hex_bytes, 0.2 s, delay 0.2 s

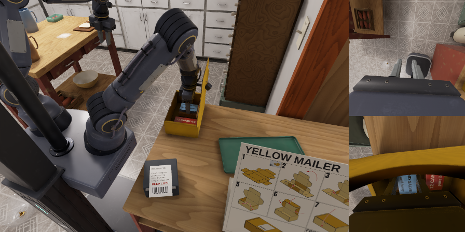R 40 672 745, 0 100 0, -25 0 -97, 49. L -371 423 990, -18 98 11, 93 21 -30, 28. Base. Camera 710, -4 70 71, 100 5 0

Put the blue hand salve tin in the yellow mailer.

8008008008008008006A2800800800800800800BFB800800800
